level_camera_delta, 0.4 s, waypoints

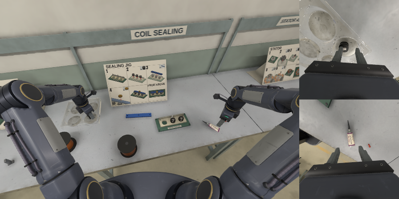R 413 634 392, 0 100 0, 60 0 80, 60. L -390 699 470, 0 100 0, 76 0 -65, 40. Base. Head 0 49. Camera 742, 0 75 66, 100 0 0

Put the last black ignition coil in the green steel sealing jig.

R501500500500500500500 L499496501500500500500 B500500500 E499500
